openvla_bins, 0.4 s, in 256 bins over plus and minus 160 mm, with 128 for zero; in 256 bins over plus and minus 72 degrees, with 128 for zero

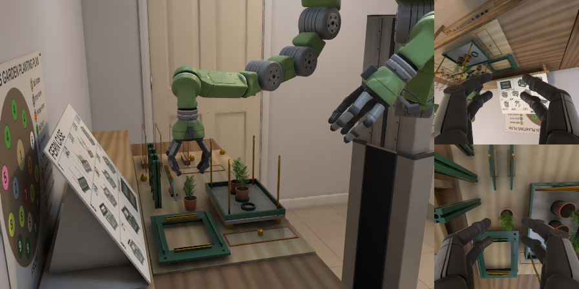R -82 70 1258, 1 96 27, 97 -8 22, 52, tips 18 -34 147, 18 34 147, -18 34 147, -18 -34 147. L 266 -37 913, -63 71 32, -19 26 -95, 52, tips 18 34 147, 18 -33 146, -18 -33 146, -18 34 146. Base. Camera 550, -1 -96 -27

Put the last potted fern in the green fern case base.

129 162 138 128 128 129 105 128 128 128 128 128 128 128 128 128 128 128 128 128 128 128 128 128 128 105 128 128 128 128 128 128 128 128 128 128 128 128 128 128 128
